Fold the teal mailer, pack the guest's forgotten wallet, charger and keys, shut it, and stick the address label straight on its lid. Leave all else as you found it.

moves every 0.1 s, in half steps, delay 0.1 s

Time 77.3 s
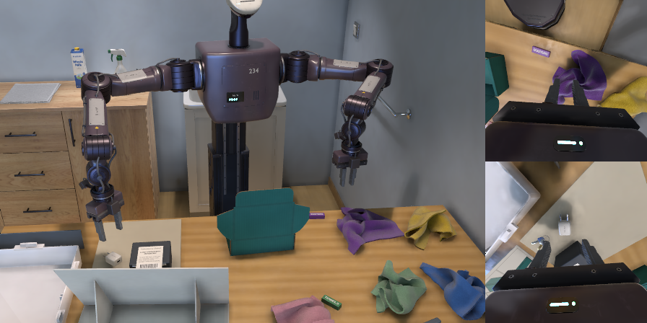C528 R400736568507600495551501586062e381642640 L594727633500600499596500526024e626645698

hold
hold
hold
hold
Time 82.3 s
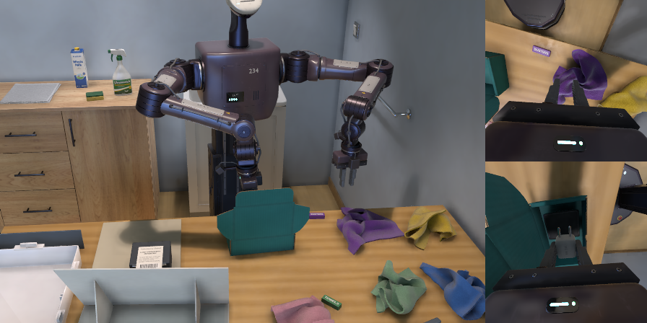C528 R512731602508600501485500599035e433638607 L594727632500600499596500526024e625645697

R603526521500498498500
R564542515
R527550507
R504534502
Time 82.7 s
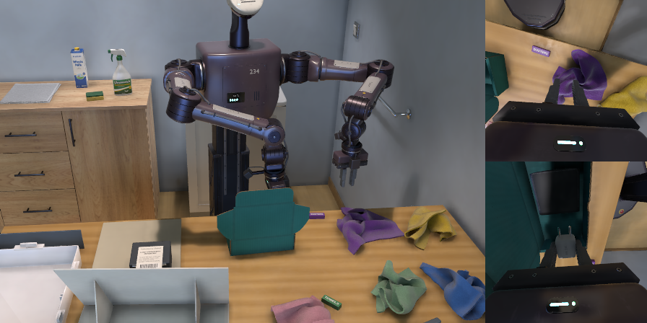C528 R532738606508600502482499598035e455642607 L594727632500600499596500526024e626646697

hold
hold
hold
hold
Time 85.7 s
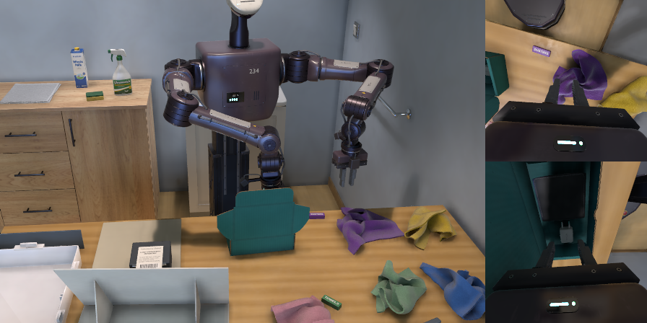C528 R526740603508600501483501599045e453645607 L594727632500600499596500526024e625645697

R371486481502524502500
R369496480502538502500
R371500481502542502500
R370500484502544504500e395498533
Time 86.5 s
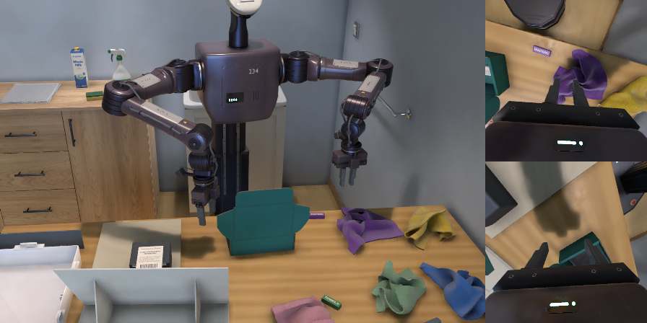C528 R470737592506600500538498592072e405641617 L594727632500600499596500526024e626645697

R388500433502544502500e461500530
R394498429502544502500
R394498427500544504500
R394500429500542504500
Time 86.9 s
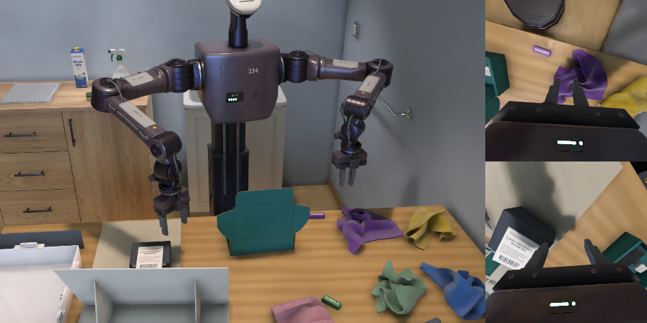C528 R445737577504600499567498574072e394641625 L594727632500600499596500526024e625645697

R394498427500542504500
R394498427500544504500
R396498429500544504500e530500477
R398500428500542504500e545502465
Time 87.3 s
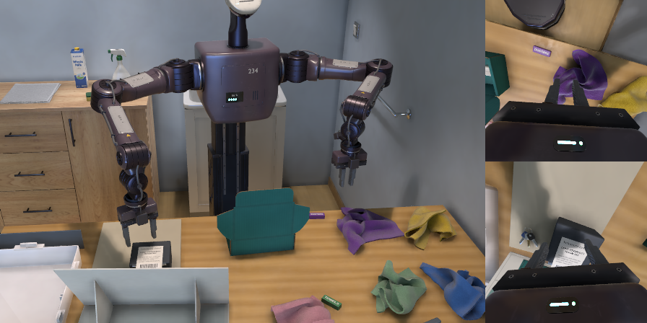C528 R421737560501600500588499548072e393643625 L593727632500600499596500526024e626645697

R406510433500530502500
R416526445500516502500e571528452
R442542462498506502500
R474550481
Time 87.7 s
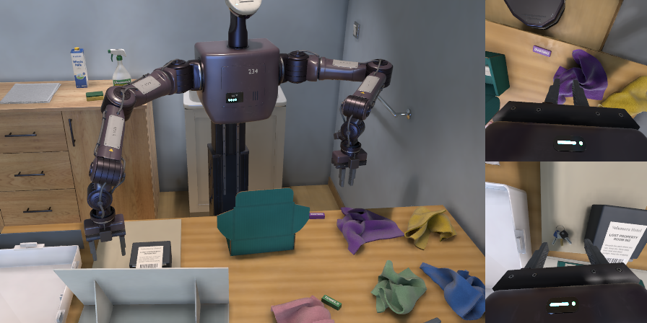C528 R401741546500600501596500529072e404645617 L593727632500600499596500526024e626645697

R494538497
R500514502
hold
hold
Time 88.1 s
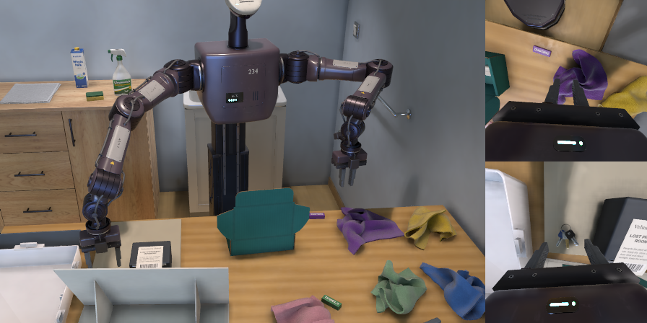C528 R400748544500600500596500530072e411652614 L593727632500600499596500526024e626645697

hold
hold
R503498506
R503498508
hold
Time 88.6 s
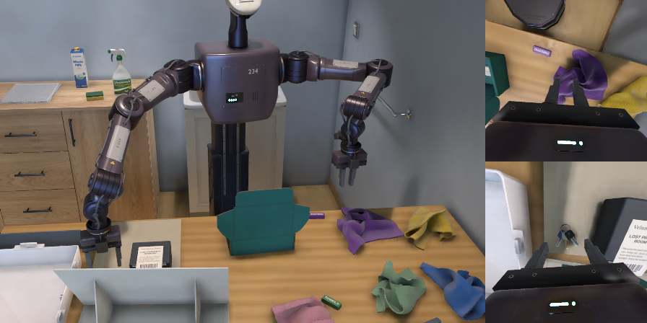C528 R400748544500600500595500530072e410651614 L593727632500600499596500526024e626645697

hold
hold
R503516506500504500500
R503534506500506500500
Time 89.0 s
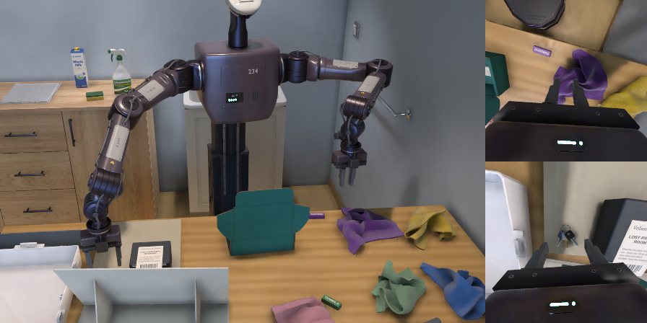C528 R400749544500600500596500529072e410651614 L593727632500600499596500526024e626645697

R501548506500504500500
R501552506
R501546506500502500500
R500532504
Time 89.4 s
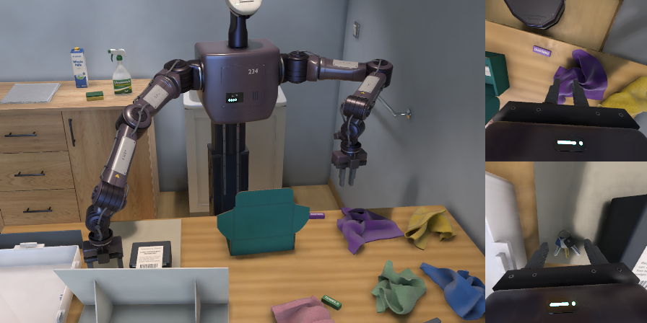C528 R400760545500600501596500526072e415659613 L593727632500600499596500526024e626645697

R501514506498500500500
R503502506
R501502506500500500460
R501502506500500500460
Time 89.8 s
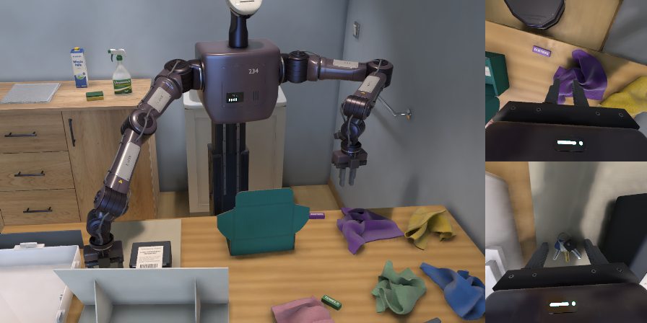C528 R400763544500600500597500526072e419663613 L594727632500600499596500526024e626645697

R501502506500500500460
R501502506500500500460
R501502506500500500460
R501502508500500500490
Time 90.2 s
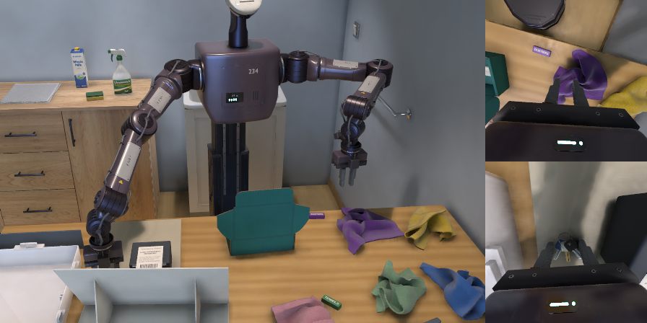C528 R400763544500600500597500526049e419664613 L594727632500600499596500526024e625645697

R501502508500500500490
R501502508500500500490
hold
hold
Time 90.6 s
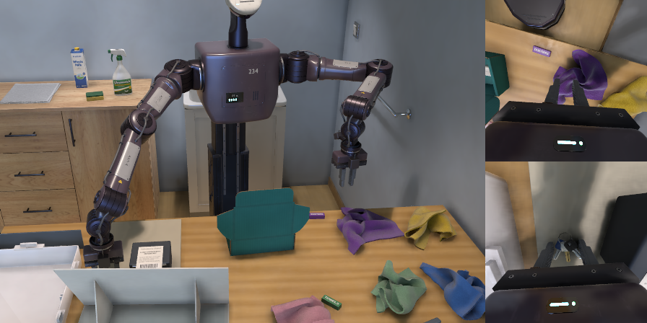C528 R400763544500600500597500526049e419663613 L594727632500600499596500526024e626645697

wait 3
R501480508
R501452508
R501418506
R507402513
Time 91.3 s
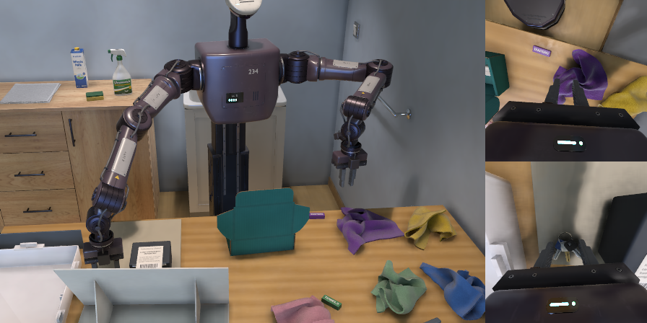C528 R400758544500600500597500526049e414659614 L594727632500600499596500526024e626646697

R533406531502494500500
R561424548502486500500
R583456562500480500500
R596484570500478500500e469480525 Le501500494
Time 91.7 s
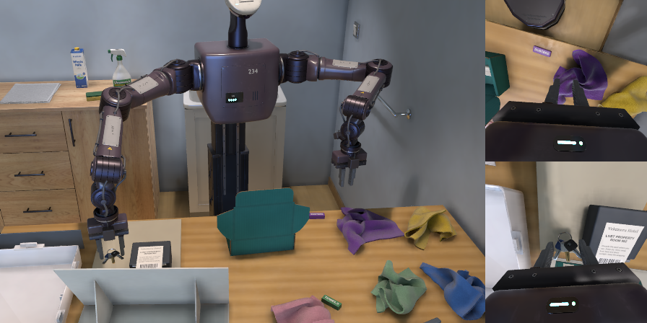C528 R407739550500600500595500531049e400646620 L593727632500600499596500526024e626645697

R602496574502476500500
R602498574502476500500
R602500574500476498500
R602500574500476498500
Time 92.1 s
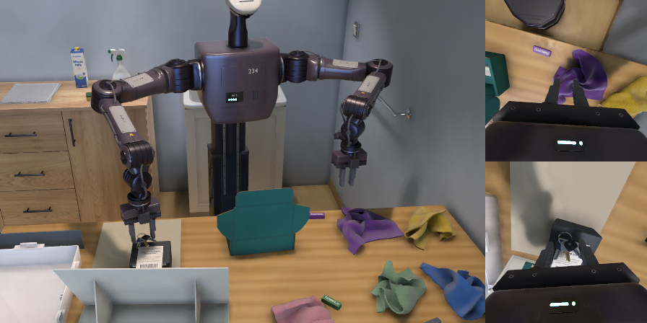C528 R429737565499600500588501547049e393643625 L593727632500600499596500526024e626645697

R600500574502476500500e520496482
R600500574502476500500e530494475
R600498572500476498500
R602498570500476498500
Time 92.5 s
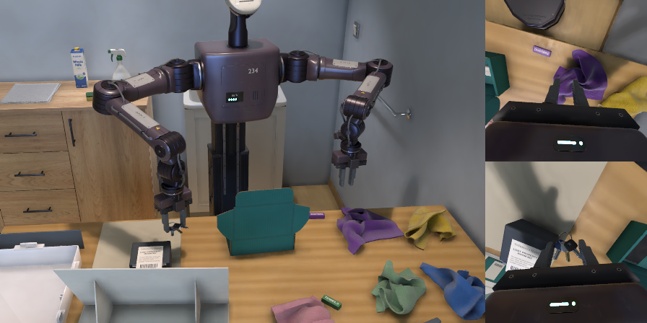C528 R451737581499600500578500563049e396643623 L593727632500600499596500526024e625645697

R605498561502476500500
R610500553500476500500e582498453
R615500542500478500500e593490452
R618498532500480500500e604494457
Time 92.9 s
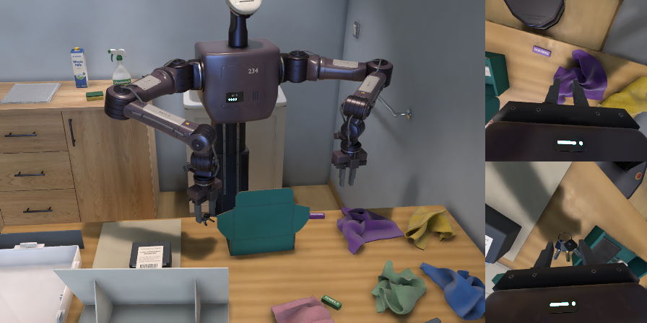C528 R475737595500600500565500576049e409643615 L593727632500600499596500526024e625645697

R615500526500488498500e609486466
R607504525e606486477
R581512520
R548524515500500500500
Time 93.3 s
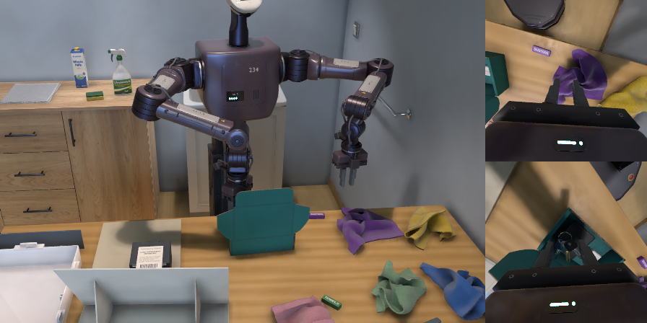C528 R501738601500600500557500582049e433640607 L594727632500600499596500526024e625644697

R523518508
hold
hold
hold
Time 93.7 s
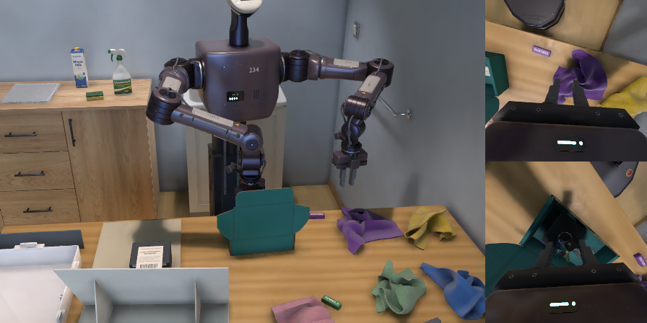C528 R508741603500600500557500582049e440643606 L594727632500600499596500526024e625645697

hold
hold
R496500500
R494500499
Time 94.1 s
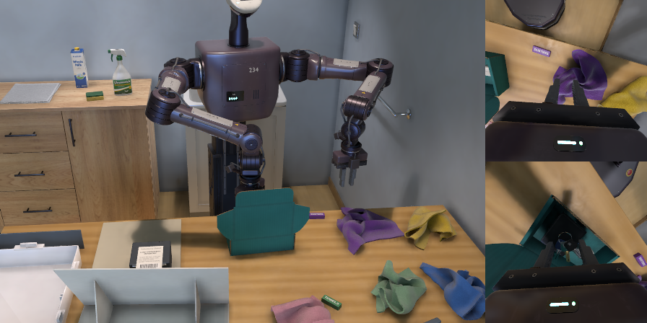C528 R508741603500600500557500582049e440643606 L594727632500600499596500526024e625645697

R494498499
hold
hold
hold
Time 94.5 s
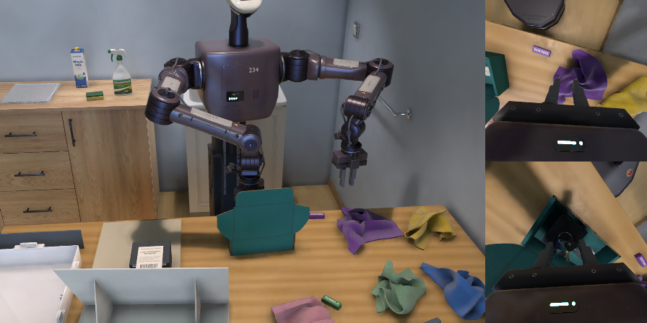C528 R508741602500600500557500582049e440643606 L594727632500600499596500526024e625645697

R497520494
R497542488
R497558492
R498566498
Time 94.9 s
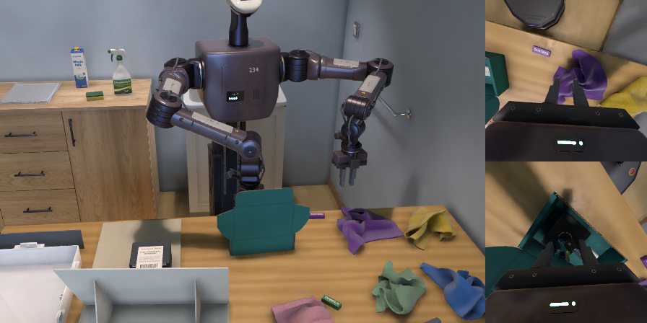C528 R508748600500600500557500582049e441646606 L594727632500600499596500526024e625645697

R498558502
R498540502500500500513
R496520502
hold
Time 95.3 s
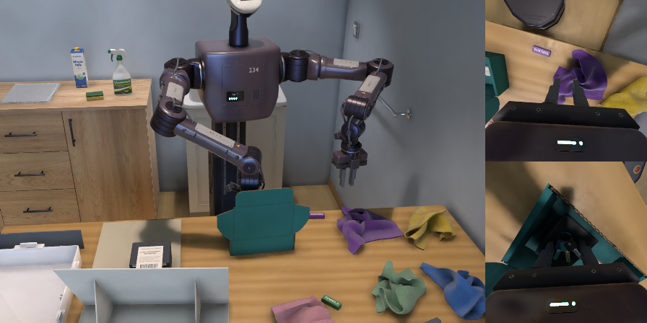C528 R508759600499600500557500582049e444653607 L594727632500600499596500526024e625645697

hold
hold
hold
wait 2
R498464502e498478498 L480500482499502508476
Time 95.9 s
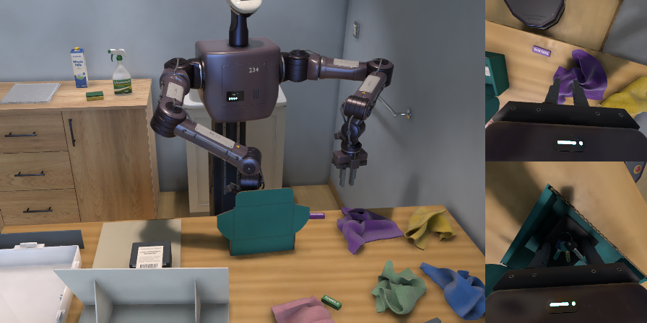C528 R508759600499600500557500582062e444653607 L594727632500600499596500526024e625645697

R498424500500502498460e489456495 L462502462496502517500e495490468
R499398494500510498460e481446496 L448504445494504521500e487486457
R497384494500520500460e486432499 L441504436495506525500e487496449
R497374488500538500500e494408505 L434504431493506529500e487504451
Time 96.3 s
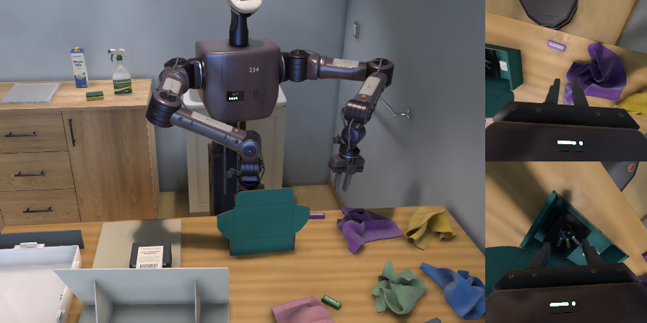C528 R508742600500600500562500579060e440645606 L585728623487599497596514524016e624643692

R498374482500554500460e499398512 L432506429493504531500e481512450
R498376480502560502462e504400520 L434504427493504531500e476524446
R497378476502560502500e502418522 L438502426491506531500
R500388462500560500500e509426525 L446500429493506529500
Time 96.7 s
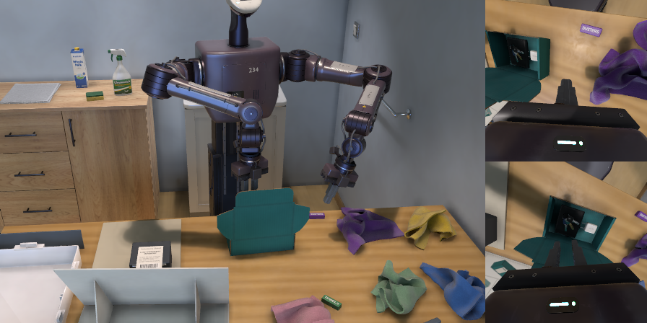C528 R508714595500600500588500548018e439623609 L571730606464593493591537519000e620645680

R503406449500554500500e520442522 L455498434494504523500
R506446441500532500500e531476509 L466498445495502513500
R506486443500510500500e536502498 L478498460
R502502466e526506497 L488498479
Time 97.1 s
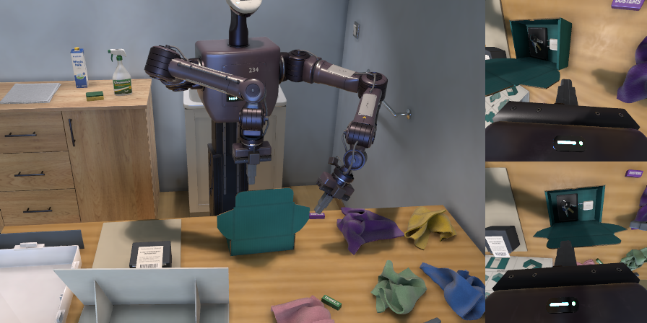C528 R509698583500600500598500518000e441611613 L562730592451587492585550515000e614649670

R499502492500500500500
hold
hold
hold
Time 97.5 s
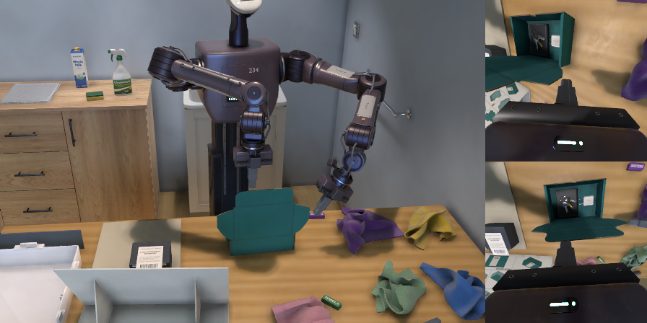C528 R510698581500600500598500518000e444612613 L562730591451587491585550515000e613649668

R498500500
hold
R498502500
hold
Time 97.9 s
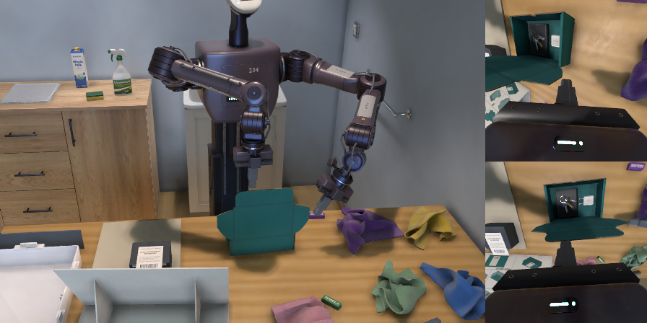C528 R510698580500600500598500518000e444612613 L562730590451587491585550515000e613649668

hold
hold
hold
R496510504
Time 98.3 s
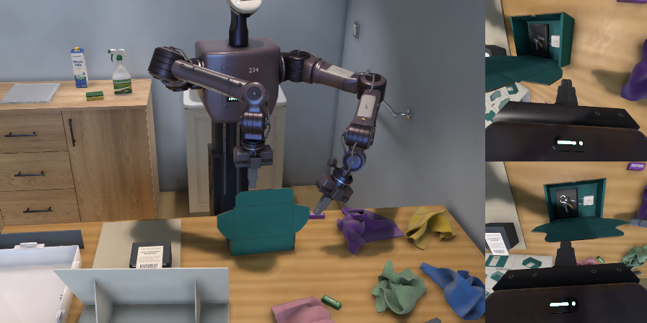C528 R510698580500600500598500518000e444612613 L562730591451587491586550515000e613649668

R497520508
R497522506
R496516504
R494508517
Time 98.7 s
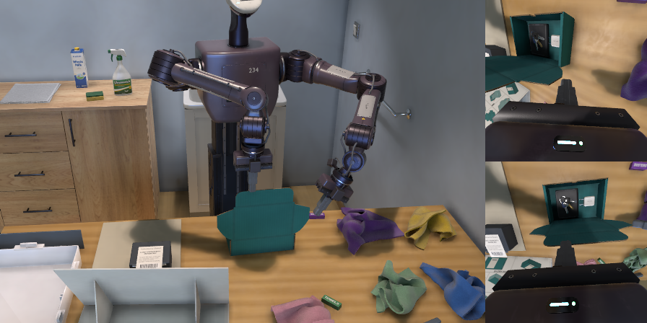C528 R510702581500600500598500517000e444614612 L562730591451587491586550515000e613649668

R491508531
R490510539
R490512541
R492514537
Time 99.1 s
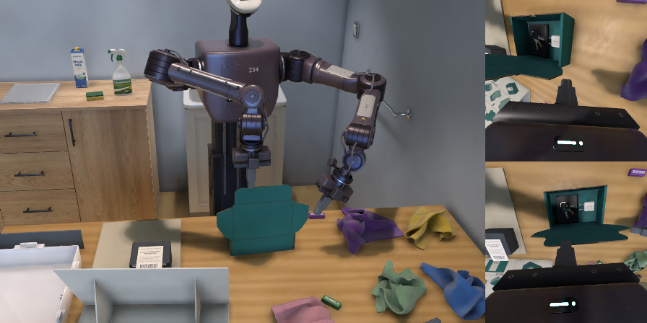C528 R508702587500600500598500517000e441614612 L562730591451587491586550515000e613649668

R493518529
R492522523
R494528519e500508496
R495534513
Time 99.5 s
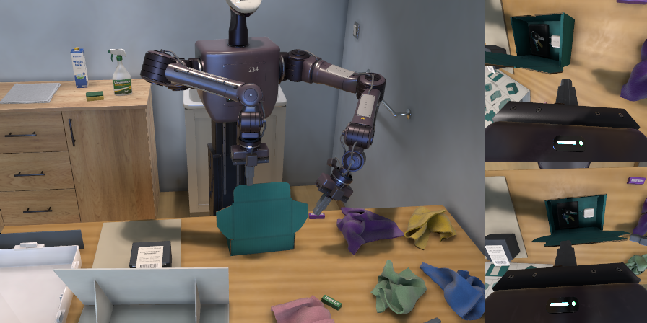C528 R507704593500600500598500517000e438615612 L562730591451587491586550515000e613649668

R497540506
R496546504
R496546504
R497544506
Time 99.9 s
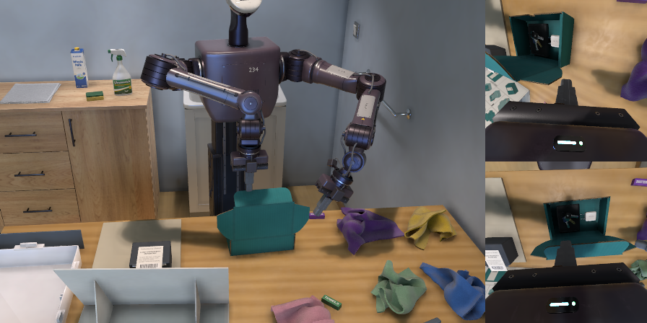C528 R507711595500600501598500517000e438617611 L562730590451587491585550515000e612649667

R497540506
R498538500
R499538494
R501536488e518514496
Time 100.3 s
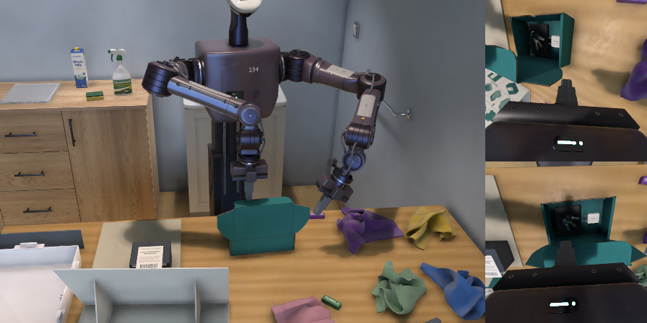C528 R507719595500600500598500517000e439622609 L562730591451587491586550515000e613649668

R499530488
R489514513
R474502541500500498500e466516498
R448500540499500492500e424522502
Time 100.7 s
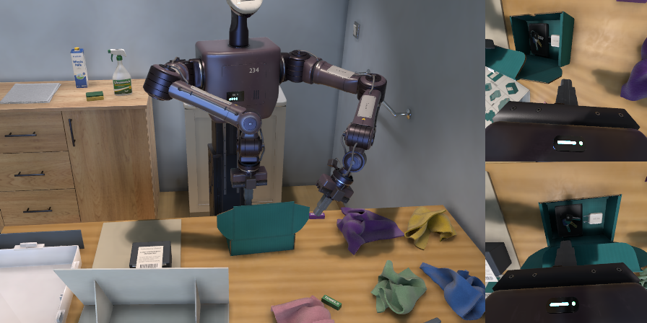C528 R506724595500600500598500518000e440624609 L562730590451587491585550515000e613649668

R422506524502500484500e393518515
R415510495505500475500
R416510469505500471500
R417512459507500469500
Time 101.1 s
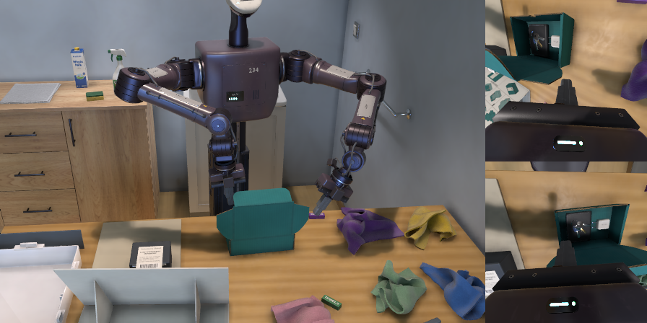C528 R490726597514599502597485517000e417628613 L561730591451587491586550515000e613649668

R423514456507500467500
R440512444505500467500
R459512436505500469500e470518521
R491508437503500474500 L500500502500500502500
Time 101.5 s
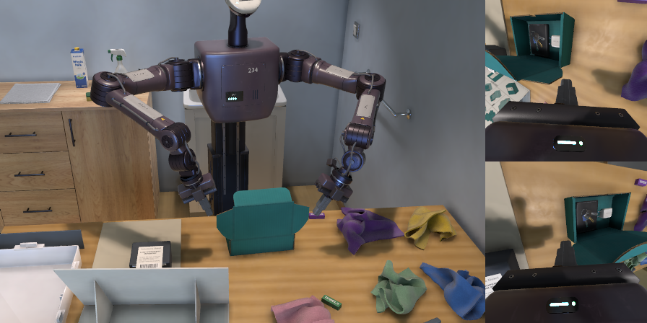C528 R475729585538592507591461516000e395636625 L561730591451587491586550515000e613649668

R519502448502500482500
R519500472503500490500
hold
R500498504
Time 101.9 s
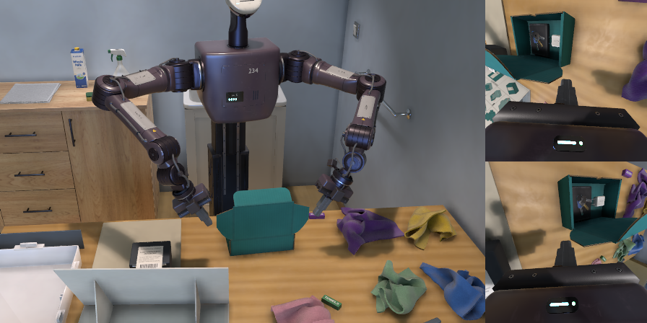C528 R477730576549586509585450515000e396638623 L562730590450586491585550515000e613650668

hold
R500498504
R508498503 L492500503
R517498504498500500500 L482500502500498500500
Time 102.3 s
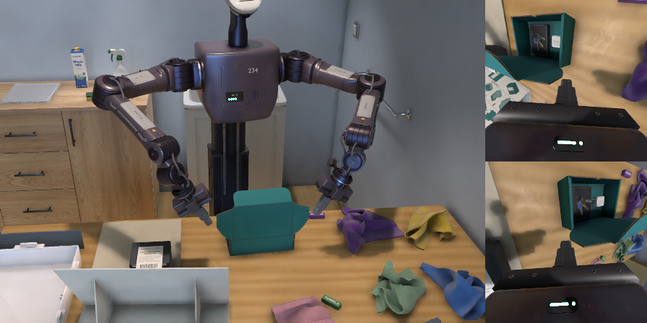C528 R477730576550586509585450515000e396638623 L561730591451586491585550515000e613650668

R519498504 L480498502
R517498506 L484498502
R509500511 L489500507
R504502516 L491502513
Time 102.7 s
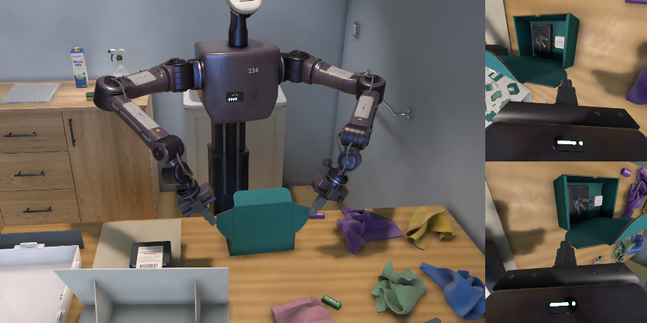C528 R480730577549587508585450515000e397638622 L558730591451587491585550516000e612650667

R502502522 L490502517
R505502526 L488502521
R507502531 L483502526
R510502537 L477502531
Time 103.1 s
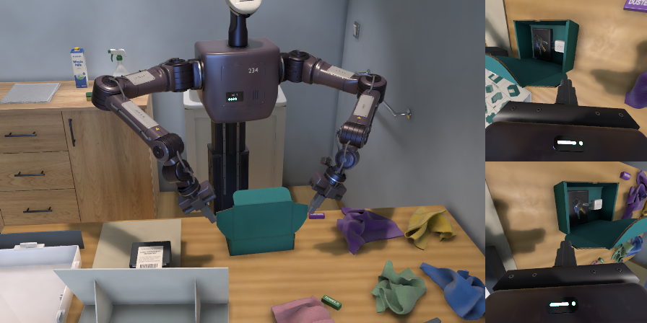C528 R480730580549587508585450515000e395639624 L557730594451587491585550516000e614651670

R518502538 L469500531
R526502537e508500495 L461500528
R532502533e513498491 L458500519
R537502528e517500486 L457502513
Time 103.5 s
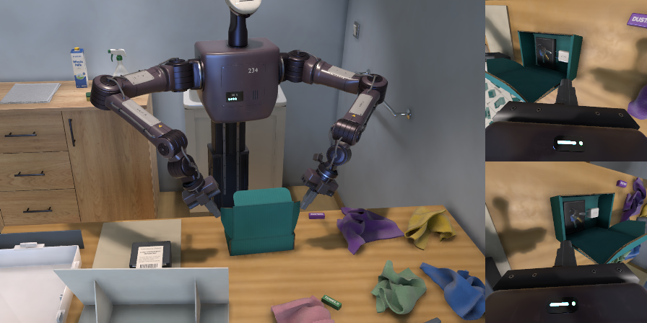C528 R484730588549587508585450516000e394639625 L550730600451587491585550516000e616652673

R540502520 L454502505
R532500515 L466500502
R489498509500504500500 L507498511500496500500
R446494504500508500500 L550494521500492500500
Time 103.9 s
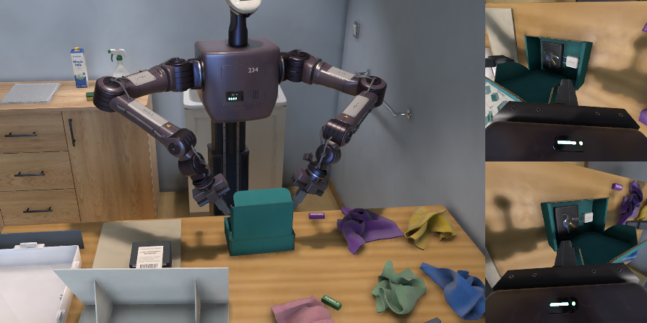C528 R490731592549587508585450515000e397639623 L543730601451587491585550516000e614653671

R431488491500512500500 L568488517498490500500
R439482476500512500500 L566482501498488500500e517484526
R467482455500512500500 L547482471500486500500
R500484444500512500500 L520484446500488500500
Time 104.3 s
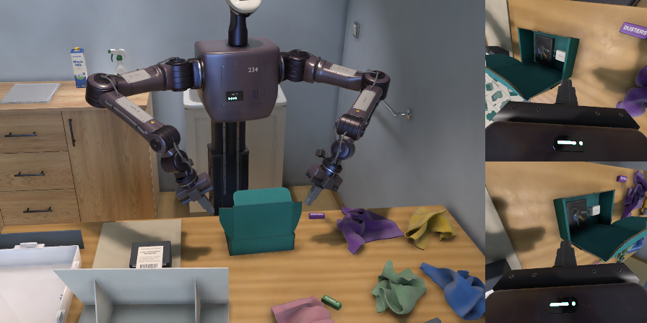C528 R477728588550587504586450508000e388640630 L557728602452587486583550523000e619651679

R537486454500508500500e538488464 L482486444502492500500
R562488475 L451486455
R564490499 L441490476
R554494514 L445496496498500500500
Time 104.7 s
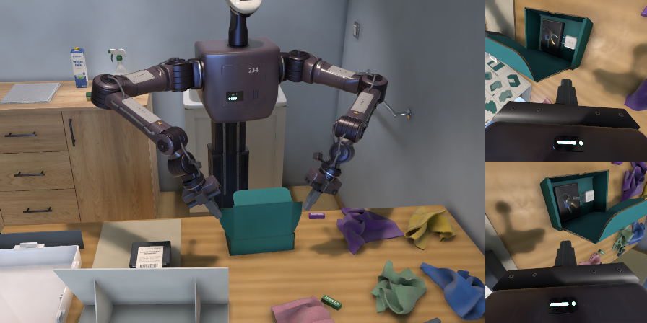C528 R486725579550587502587450503000e395638624 L551725590452587485582550528000e614650671

R540496516 L458498502
R527498511 L470498501
R517500512 L481500506
R506502519 L488502515
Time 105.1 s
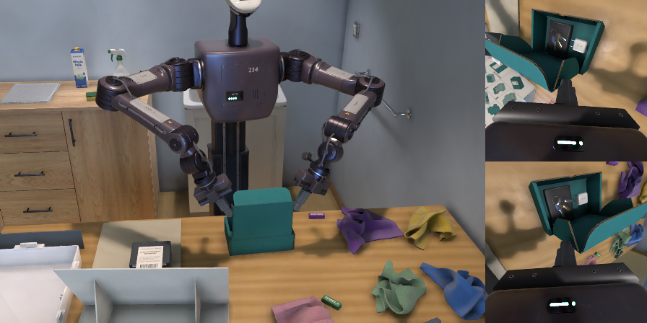C528 R493725581549587501587451503000e399638621 L544725590453587484582550528000e612651667

R503504532 L487504530
R502508542e492502505 L486506538e509502513
R501510544502496498500 L484510542500504502500
R501514544502494498500 L484514540500508502500
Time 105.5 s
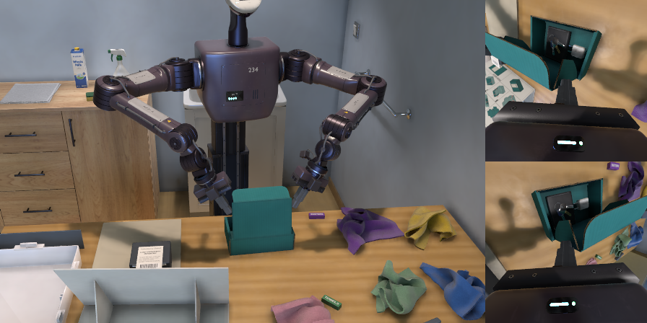C528 R492726587549587501587451503000e397638622 L543726596453587484583549528000e614652670

R499526548502486498500 L485524546500514502500
R498536553502478498500 L483536550500522504500
R499546550502472500500 L483548548500528504500
R499554544502470500500 L484554542500530502500
